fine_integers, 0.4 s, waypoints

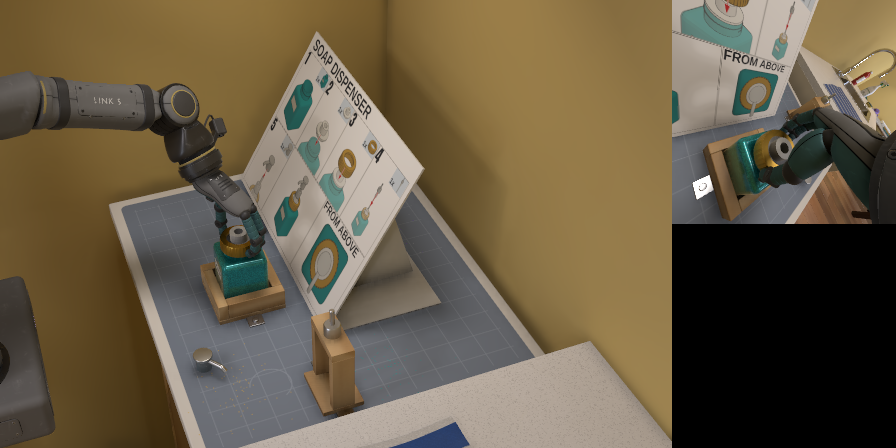R 490 -7 112, -1 2 -100, 48 -88 -2, 50, tips 13 7 105, 20 70 105, 5 69 105. Base. Camera 230 -1149 1069, 27 73 -63, 94 -35 -1
49021,-722,11248,-30257,-7674,6,4985,1321,745,10487,2027,7040,10514,464,6940,10515,0,0,0

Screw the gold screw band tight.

49090,-723,11289,-31256,3316,-26,5261,1294,562,10477,2026,7231,10532,452,7136,10519,-18,18,0
